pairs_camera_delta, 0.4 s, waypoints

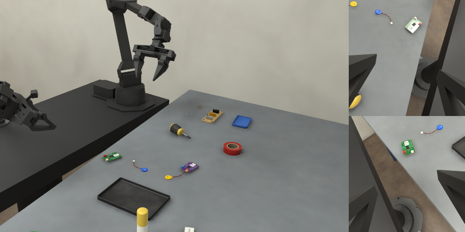R -348 18 1053, 54 43 73, 62 38 -69, 61. L -96 -135 1322, -28 94 -21, -92 -20 34, 61. Camera 661, 5 -90 -42

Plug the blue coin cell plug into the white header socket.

R: position x=+9 y=+11 z=-3 rotation rx=-6.5 ry=-4.0 rz=-3.6 grip=-5 | L: position x=-3 y=+30 z=-25 rotation rx=-1.9 ry=+26.3 rz=-3.9 grip=-5
